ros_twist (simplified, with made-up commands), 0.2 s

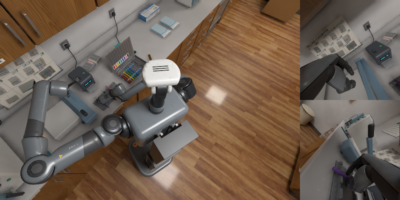R 459 208 24, 37 30 -88, -11 96 27, 3, tips 16 33 123, 25 61 125, 6 43 75, -13 40 66. L 458 368 313, 0 0 -100, -90 -43 0, 5, tips 16 -31 123, 25 -61 125, 6 -44 75, -13 -40 67. Base. Camera -150 187 1121, 36 -26 -90, -52 -85 4

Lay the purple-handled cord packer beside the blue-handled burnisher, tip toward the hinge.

right_twist: {linear: {x: 0.000, y: 0.000, z: 0.000}, angular: {x: 0.00, y: 0.00, z: 0.00}}
right_gripper: {position: 0.000}
right_thumb: {thumb_x: 0.004, thumb_y: 0.022, thumb_z: -0.001}
right_index: {index_x: 0.001, index_y: -0.036, index_z: -0.005}
right_middle: {middle_x: 0.000, middle_y: 0.000, middle_z: 0.000}
right_ring: {ring_x: 0.000, ring_y: 0.000, ring_z: 0.000}
left_twist: {linear: {x: 0.000, y: 0.000, z: 0.000}, angular: {x: 0.00, y: 0.00, z: 0.00}}
left_gripper: {position: 0.005}
left_thumb: {thumb_x: 0.000, thumb_y: 0.000, thumb_z: 0.000}
left_index: {index_x: 0.000, index_y: 0.000, index_z: 0.000}
left_middle: {middle_x: 0.000, middle_y: 0.000, middle_z: 0.000}
left_ring: {ring_x: 0.000, ring_y: 0.000, ring_z: 0.000}
cmd_vel: {linear: {x: 0.000, y: 0.000}, angular: {z: 0.00}}
